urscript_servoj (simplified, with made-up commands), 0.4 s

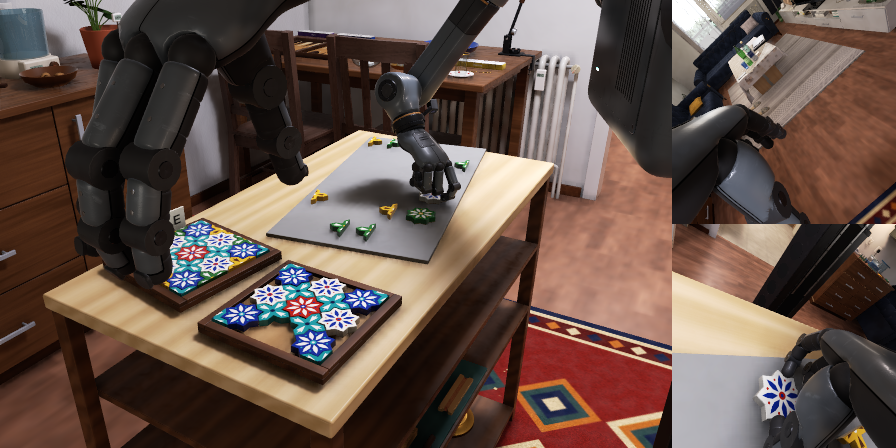R joints 59 89 -115 83 -39 66 24, 323 -431 795, 0 0 -100, -63 78 0, 26, tips 17 17 108, 27 75 110, 6 44 75, -13 40 67. L joints 67 123 -56 119 -98 85 -102, 428 443 1162, 0 1 -100, -49 -87 0, 96, tips 17 13 122, 29 -106 123, 6 -107 125, -18 -107 121. Torso joints 683. Base. Camera 315 716 1285, 16 -89 -44, -99 -17 -1
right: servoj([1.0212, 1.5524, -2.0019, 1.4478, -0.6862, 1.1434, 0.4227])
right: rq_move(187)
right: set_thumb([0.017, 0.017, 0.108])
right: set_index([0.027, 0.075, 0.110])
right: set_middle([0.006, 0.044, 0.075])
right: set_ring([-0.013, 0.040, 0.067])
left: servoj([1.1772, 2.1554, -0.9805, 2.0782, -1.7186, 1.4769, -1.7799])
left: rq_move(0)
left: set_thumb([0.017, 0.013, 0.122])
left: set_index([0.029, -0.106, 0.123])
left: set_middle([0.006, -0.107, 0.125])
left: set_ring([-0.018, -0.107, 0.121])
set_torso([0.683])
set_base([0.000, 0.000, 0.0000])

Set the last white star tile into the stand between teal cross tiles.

right: servoj([1.0508, 1.5866, -1.9937, 1.4923, -0.7110, 1.1581, 0.4594])
right: rq_move(226)
right: set_thumb([0.018, 0.023, 0.106])
right: set_index([0.027, 0.069, 0.107])
right: set_middle([0.006, 0.044, 0.072])
right: set_ring([-0.013, 0.040, 0.064])
left: servoj([1.1770, 2.1569, -0.9815, 2.0782, -1.7180, 1.4752, -1.7808])
set_base([0.000, 0.000, -0.0005])
